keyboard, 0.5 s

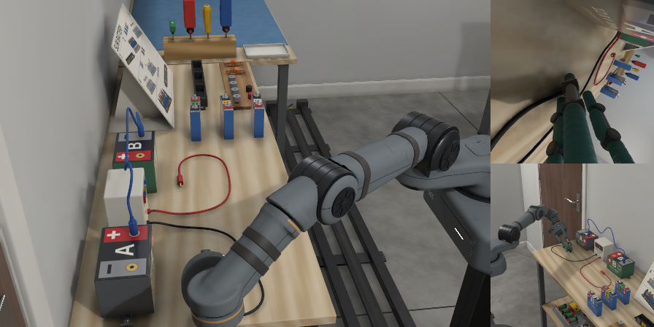R -74 753 809, -12 55 82, -89 -42 16, 32. Base. Camera 777, 0 53 85, 100 -1 0

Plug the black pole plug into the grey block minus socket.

> f3 x32
